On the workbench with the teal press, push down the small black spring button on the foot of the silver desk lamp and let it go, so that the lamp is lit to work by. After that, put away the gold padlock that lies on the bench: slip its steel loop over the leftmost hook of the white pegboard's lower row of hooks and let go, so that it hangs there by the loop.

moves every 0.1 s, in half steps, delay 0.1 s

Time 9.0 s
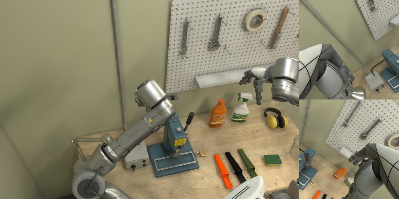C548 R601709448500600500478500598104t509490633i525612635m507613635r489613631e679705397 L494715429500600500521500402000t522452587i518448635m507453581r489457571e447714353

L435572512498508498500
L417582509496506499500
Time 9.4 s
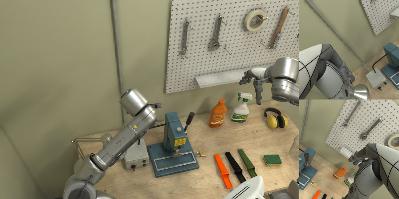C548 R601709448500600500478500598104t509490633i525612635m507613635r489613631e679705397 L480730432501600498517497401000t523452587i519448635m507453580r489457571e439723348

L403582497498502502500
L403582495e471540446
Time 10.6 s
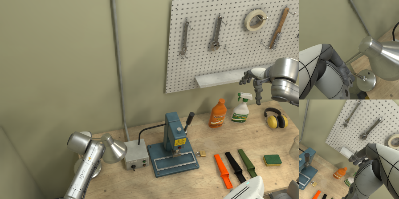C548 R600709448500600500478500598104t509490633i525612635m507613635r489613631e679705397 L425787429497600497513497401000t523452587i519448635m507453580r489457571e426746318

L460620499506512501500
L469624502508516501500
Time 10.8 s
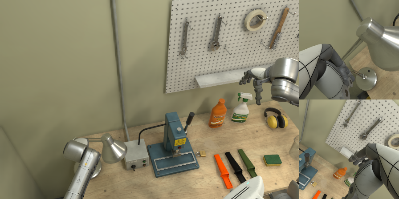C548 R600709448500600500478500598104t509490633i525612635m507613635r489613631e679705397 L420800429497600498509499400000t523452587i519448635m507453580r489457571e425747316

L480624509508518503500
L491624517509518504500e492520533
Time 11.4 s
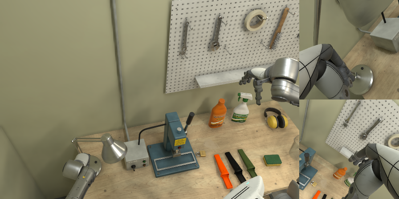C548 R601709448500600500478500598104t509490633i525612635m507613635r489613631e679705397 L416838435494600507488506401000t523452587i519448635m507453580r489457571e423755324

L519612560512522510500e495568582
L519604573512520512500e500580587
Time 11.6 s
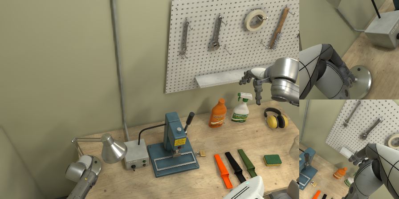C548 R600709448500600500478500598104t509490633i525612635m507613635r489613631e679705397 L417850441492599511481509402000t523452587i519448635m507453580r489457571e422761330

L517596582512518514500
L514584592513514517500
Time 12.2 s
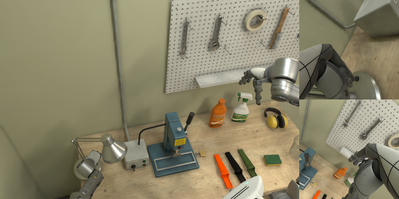C548 R600709448500600500478500598104t509490633i525612635m507613635r489613631e679705397 L418875466479595522466514407000t523452587i519448635m507453580r489457571e425786354

L494524544506498511500
L495512526505498507500
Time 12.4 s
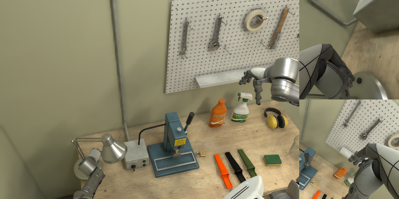C548 R600709448500600500478500598104t509490633i525612635m507613635r489613631e679705397 L417879472475594524466514407000t523452587i519448635m507453580r489457571e427793359

L500504512
hold
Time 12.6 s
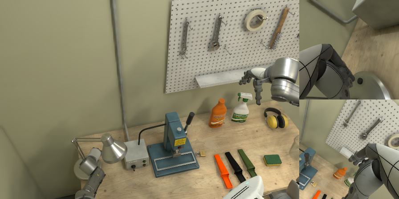C548 R601709448500600500478500598104t509490633i525612635m507613635r489613631e679705397 L416880474473593525466515407000t523452587i519448635m507453580r489457571e429797361

hold
hold
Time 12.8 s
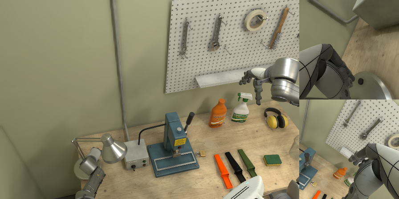C548 R601709448500600500478500598104t509490633i525612635m507613635r489613631e679705397 L416880475473593525466515407000t523452587i519448635m507453580r489457571e429798361

hold
L504496499
L507494497
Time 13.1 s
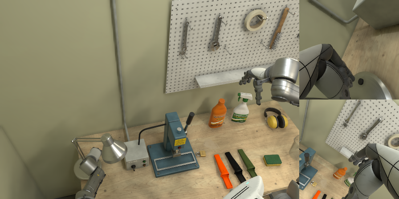C548 R601709448500600500478500598104t509490633i525612635m507613635r489613631e679705397 L416880475473593525466515407000t523452587i519448635m507453580r489457571e429798361

hold
hold
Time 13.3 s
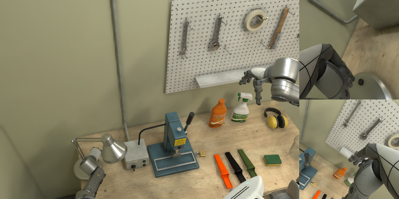C548 R601709448500600500478500598104t509490633i525612635m507613635r489613631e679705397 L416880475473593525466515407000t523452587i519448635m507453580r489457571e429798361

hold
hold
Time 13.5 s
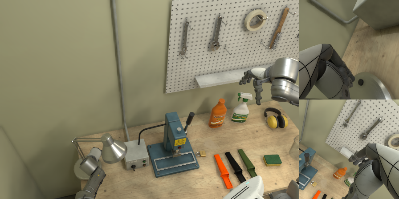C548 R601709448500600500478500598104t509490633i525612635m507613635r489613631e679705397 L416880475473593525466515407000t523452587i519448635m507453580r489457571e429798360

L504500499
L503504496
L503508496
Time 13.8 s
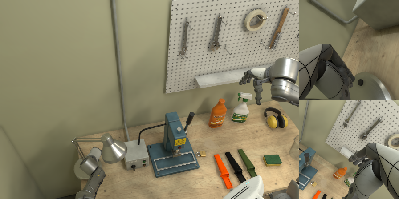C548 R601709448500600500478500598104t509490633i525612635m507613635r489613631e679705397 L416880475473593525466515407000t523452587i519448635m507453580r489457571e429798360

L501508496500500502500
L503508496
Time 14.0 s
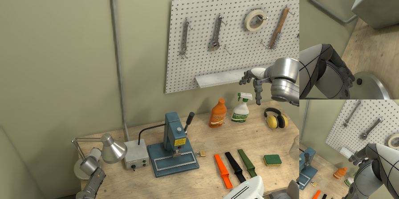C548 R601709448500600500478500598104t509490633i525612635m507613635r489613631e679705397 L416881475473593525466515407000t523452587i519448635m507453580r489457571e429799360

L503510496
L503510496
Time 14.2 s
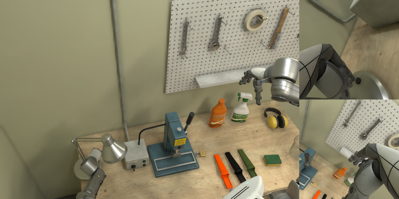C548 R601709448500600500478500598104t509490633i525612635m507613635r489613631e679705397 L416883475472593525466515407000t523452587i519448635m507453580r489457571e430800361

L503510496
L502510498
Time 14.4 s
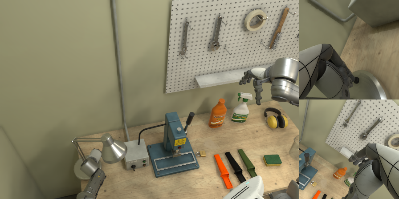C548 R601709448500600500478500598104t509490633i525612635m507613635r489613631e679705397 L416884475472593525466515407000t523452587i519448635m507453580r489457571e430801361

L504510499
L504510499
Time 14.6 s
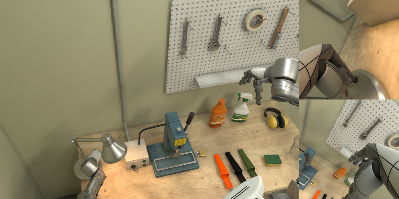C548 R601709448500600500478500598104t509490633i525612635m507613635r489613631e679705397 L416885475472593525466515407000t523452587i519449634m507453580r489457571e430802361

L503514496
L502498498
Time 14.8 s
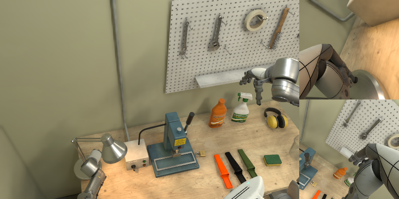C548 R601709448500600500478500598104t509490633i525612635m507613635r489613631e679705397 L416885475472593525466515407000t523452587i519449634m507453580r489457571e430802361

hold
hold
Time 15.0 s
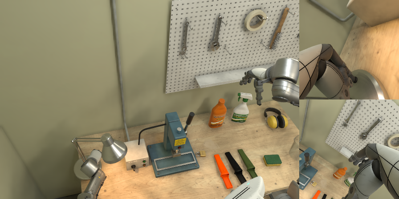C548 R601709448500600500478500598104t509490633i525612635m507613635r489613631e679705397 L416885475472593525466515407000t523452587i519448634m507453580r489457571e430802361

Li499499500
hold
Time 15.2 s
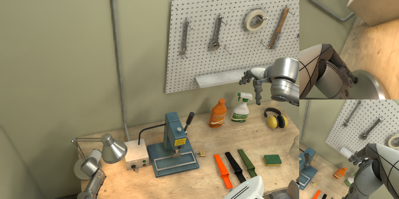C548 R600709448500600500478500598104t509490633i525612635m507613635r489613631e678705397 L416885475472593525466515407000t523452587i519449634m507453580r489457571e430802361

hold
L503488496i499497501
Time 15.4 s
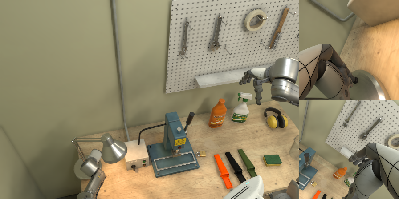C548 R601709448500600500478500598104t509490633i525612635m507613635r489613631e679705397 L416885475472593525466515407000t522452587i519450634m507453580r489457571e430802361

L503476492
L508462479499500496500
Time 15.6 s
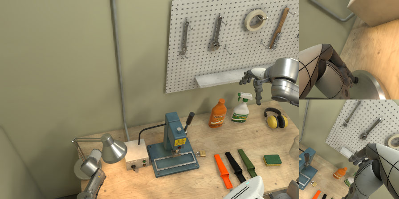C548 R601709448500600500478500598104t509490633i525612635m507613635r489613631e679705397 L416884475472593525466515407000t522452587i519449634m507453580r489457571e430801361

L513456462496500491500i499500500
L515452440494500487500i500501500
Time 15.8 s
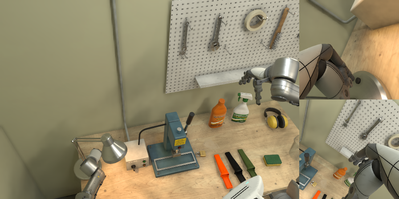C548 R600709448500600500478500598104t509490633i525612635m507613635r489613631e679705397 L417880472474593524466515407000t522452587i518447635m507453580r489457571e429799359

L516450424493500484500
L511446417493498484500i500501500
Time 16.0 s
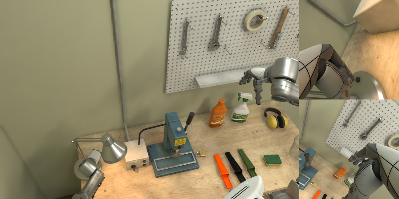C548 R601709448500600500478500598104t509490633i525612635m507613635r489613631e679705397 L418875466478595522467514407000t522452587i518448635m507453580r489457571e426793355

L508444420493496484500
L504446432492494486500
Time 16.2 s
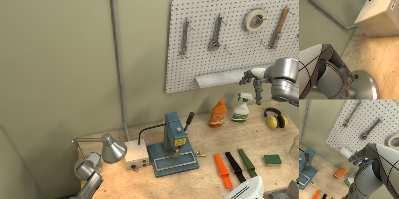C548 R601709448500600500478500598104t509490633i525612635m507613635r489613631e679705397 L419870458482596520469514406000t522452587i518448635m507453580r489457571e423785348

L502448443492492488500
L502456456494492491500
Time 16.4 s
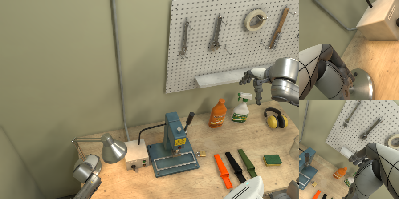C548 R600709448500600500478500598104t509490633i525612635m507613635r489613631e679705397 L419865451486597518471513405000t522452587i519449634m507453580r489457571e422778343

L502464466495494493500
L504478480
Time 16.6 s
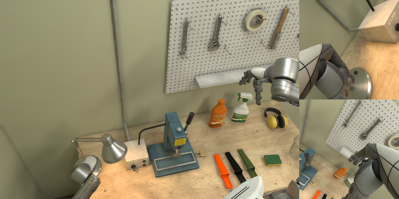C548 R601709448500600500478500598104t509490633i525612635m507613635r489613631e678705397 L419861447488598516474512404000t522452587i519450634m507453580r489457571e421773339

L504490491
L505498497498500498500
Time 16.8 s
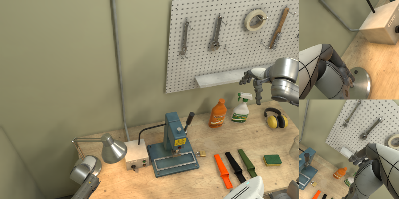C548 R601709448500600500478500598104t509490633i525612635m507613635r489613631e678705397 L419859446489598515475512404000t522452587i519450634m507453580r489457571e421770337

hold
hold
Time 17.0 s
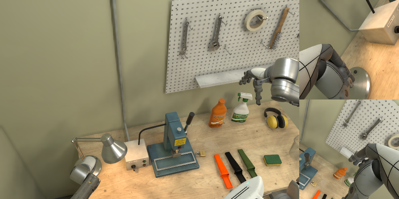C548 R600709448500600500478500598104t509490633i525612635m507613635r489613631e678705397 L419859446490598514475512404000t522452587i519450634m507453580r489457571e421770337

hold
hold
Rr500499500
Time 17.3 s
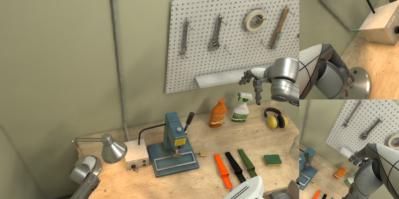C548 R600709448500600500478500598104t509490633i525612635m507613635r489613631e678705397 L419859446490599514475511404000t522452587i519450634m507453580r489457571e421770337

Rr499479500
Ri501500500r499445485
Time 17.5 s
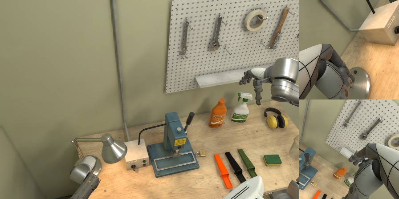C548 R601709448500600500478500598104t509490633i525612635m507613635r489613631e679705397 L419859446490598514475511404000t522452587i519450634m507453580r489457571e421770337

Rr500436458
Rr501454444
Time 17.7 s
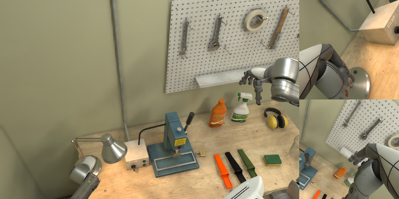C548 R600709448500600500478500598104t509490633i525612635m507613635r488589631e679705397 L419859446490599514475511404000t522452587i519450634m507453580r489457571e421770337

Rr502483456
hold
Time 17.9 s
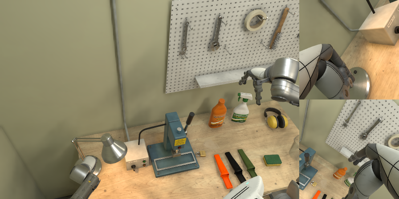C548 R600709448500600500478500598104t509490633i526612635m507613635r488546593e679705397 L419859446490599514475511404000t522452587i519450634m507453580r489457571e421770337

Rr501500493
R504502499500498500500t501504501i500498501m500498500
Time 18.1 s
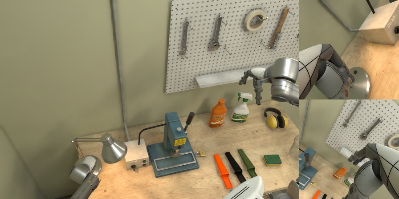C548 R600709448500600500478500598104t509490633i526612635m507613635r489543574e678705397 L419859446490599514475511404000t522452587i519450634m507453580r489457571e421770337

R501512504496490497500t501507501i500494501m500495500
R500528512495478495500t502510500i500491500m500492500
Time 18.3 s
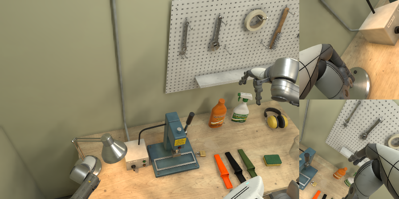C548 R600709448500600500478500598104t509491633i526612635m507612635r490543572e679705397 L419859446490599514475511404000t522452587i519450634m507453580r489457571e421770337

R493550525491464492500t502510500i500492499m500490500
R492568535492454490500t502510500m500489500
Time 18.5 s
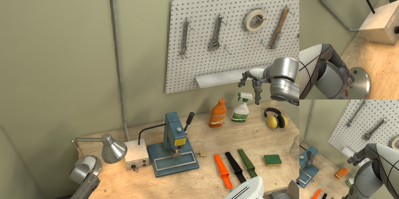C548 R600712449502600498471503596093t510497634i526605637m507608635r490543571e679706398 L419859445490598514475512404000t522452587i519450634m507453580r489457571e421770337

R490582543492448490500t501504500i500495499m500490500
R488590545491444492500t501504500i500495500m500495500e505542542
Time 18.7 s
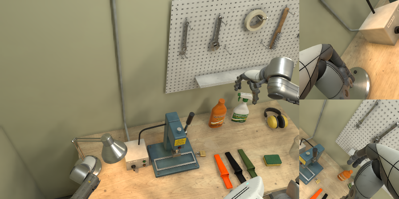C548 R599719453507600495457507590082t511503634i526601635m507601635r490543571e679710402 L419859446490598514475511404000t522452587i519450634m507453580r489457571e421770337

R487596546491444494500t500503500i500496500e502544543
R489600547492444497500t501515500i500492501m500494500r500501498e500548545
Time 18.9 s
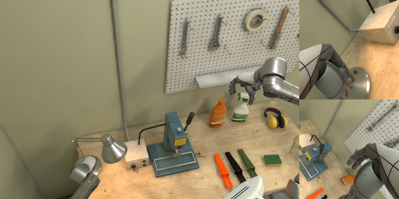C548 R597728457511599494440512579075t511505634i526598635m506596635r490543571e680714406 L419859446490599514475511404000t522452587i519450634m507453580r489457571e421770337

R487604546494442499500t500502500i500498500m500499500r499500500e497552548
R488604545494442499500t500498500e491552549
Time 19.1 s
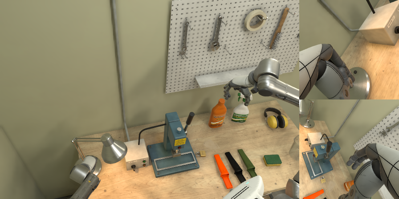C548 R596738462514599493426515565070t512509634i526595635m506595635r490543571e680718410 L419859446490598514475511404000t522452587i519450634m507453580r489457571e421770337

R488604543494442499500r500500501
R487602538494444499500
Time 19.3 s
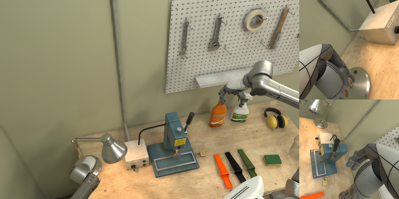C548 R594749467517598495414517548067t512511634i526593635m506594635r489543571e679723415 L419859446490598514475512404000t522452587i519450634m507453580r489457571e421769337

R486602534496442499500
R486602530496442499500
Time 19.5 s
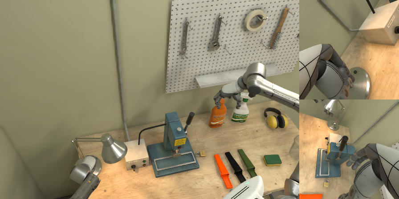C548 R593760472518598496406519529071t512508634i526594635m507595635r489543571e677729420 L419859446490598514475511404000t522452587i519450634m507453580r489457571e421769337

R487600526496442499500e465554548
R488600522496444499500e461552546
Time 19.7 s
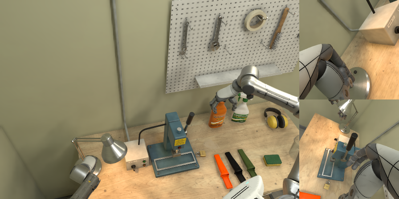C548 R591770475519598498402519509071t512508634i526594635m507595635r489544571e675735426 L419859446490599514475511404000t522452587i519450634m507453580r489457571e421769337

R489600518496444499500e460556543
R489602514496442501500e458564543
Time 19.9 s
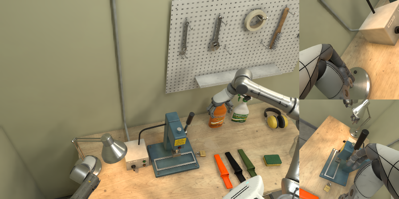C548 R590780478520598501403520489071t512508634i526594635m507595635r489544571e671740430 L419859446490598514475511404000t522452587i519450634m507453580r489457571e421769337

R490602512498442502500e456566541
R492602513497442504500e454568538
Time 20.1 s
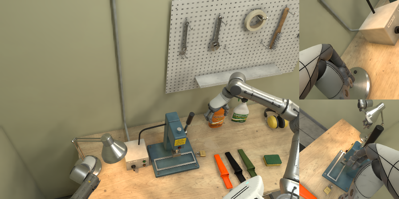C548 R588791480519598503407519469071t512508634i526594635m507595635r489544571e668746434 L419859446490598514475511404000t522452587i519450634m507453580r489457571e421769337

R494606511497442506500e455570534
R494608509497442508500e454570530
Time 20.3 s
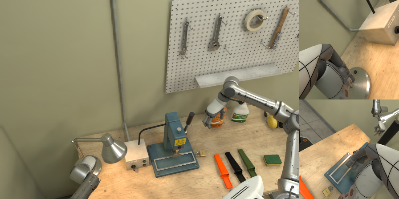C548 R587802482517598506415518450071t512508634i526594635m507595635r489544571e664753438 L419859446490599514475511404000t522452587i519450634m507453580r489457571e421769337

R495610507497444508500
R497612508497444508500
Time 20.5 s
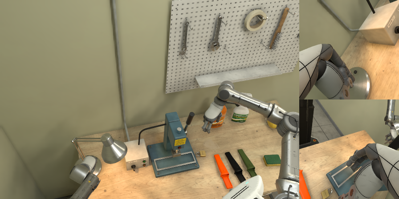C548 R586813483513599507427515433071t512508634i526594635m507595635r489544571e660760441 L419859446490598514475511404000t522452587i519450634m507453580r489457571e421769337

R499618508496444509500
R500622510496442511500e440578517
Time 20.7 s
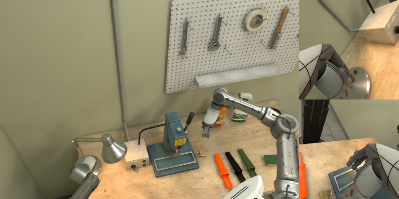C548 R585825484509599508441512420071t512508634i526594635m507595635r489544571e655768443 L419859446490598514475511404000t522452587i519450634m507453580r489457571e421769337

R502626511496444513500e435576512
R502628513496446513500
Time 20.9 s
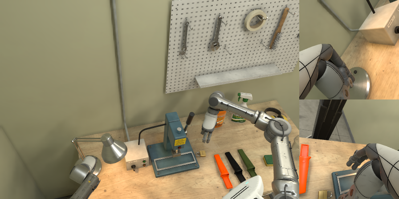C548 R584837485503600507458508409071t512508634i526594635m507595635r489544571e650776445 L419859446490598514475511404000t522452587i519450634m507453580r489457571e421769337

R504626513498450512500
R504618511498454512500
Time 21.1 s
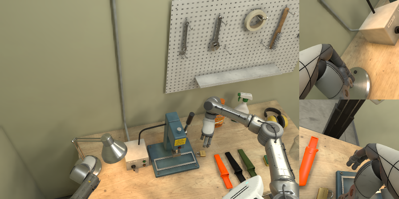C548 R584851486497600504476504403071t512508634i526594635m507595635r489544571e644784445 L419859446490598514475511404000t522452587i519450634m507453580r489457571e421769337

R506602509498462510500
R506586509499472506500
